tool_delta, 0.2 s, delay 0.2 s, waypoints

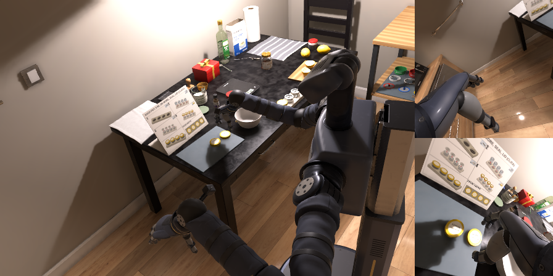R -74 1041 1414, 0 100 0, -61 0 79, 66, tips 15 6 124, 24 87 125, 6 87 125, -10 40 66, -21 39 60. L -217 847 621, 0 100 0, 85 0 -53, 96, tips 15 12 123, 21 -106 124, 4 -106 125, -13 -107 122, -28 -104 102. Base. Camera 1875, -9 61 78, 99 15 0

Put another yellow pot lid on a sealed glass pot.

R563507525499501497500t500500500i500500500m500500500r500500500l500500500 L500501499 B500500499
